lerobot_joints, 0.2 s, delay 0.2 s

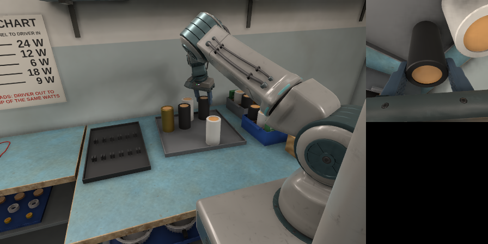R joints -24 64 -46 65 33 52 36, 757 -32 99, 19 -24 -95, 78 63 -1, 55. Torso joints 510. Base. Camera -161 333 486, 86 -24 -45, -28 -96 -3
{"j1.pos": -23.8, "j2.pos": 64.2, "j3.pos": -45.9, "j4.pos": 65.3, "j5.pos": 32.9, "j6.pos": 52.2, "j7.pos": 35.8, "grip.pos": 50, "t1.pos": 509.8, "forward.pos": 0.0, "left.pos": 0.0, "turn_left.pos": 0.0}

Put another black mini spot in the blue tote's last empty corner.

{"j1.pos": -23.3, "j2.pos": 58.0, "j3.pos": -46.9, "j4.pos": 68.5, "j5.pos": 30.7, "j6.pos": 54.4, "j7.pos": 33.0, "grip.pos": 41, "t1.pos": 509.9, "forward.pos": 0.0, "left.pos": 0.0, "turn_left.pos": 0.0}
